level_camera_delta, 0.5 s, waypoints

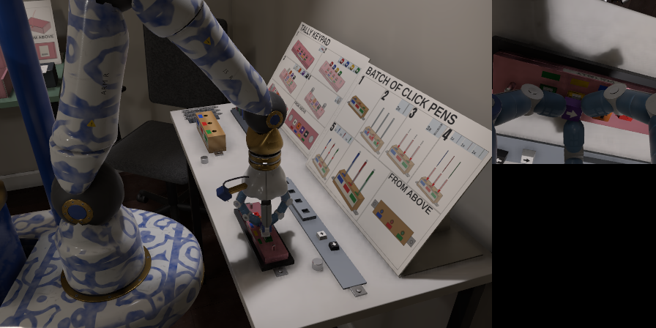R 28 559 683, 0 100 0, -5 0 100, 16, tips 0 -16 133, 14 7 133, -14 8 133. Camera 596, -1 52 86, 100 2 0

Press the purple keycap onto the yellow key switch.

R499505502500496500485t500505497i494497496m507496496
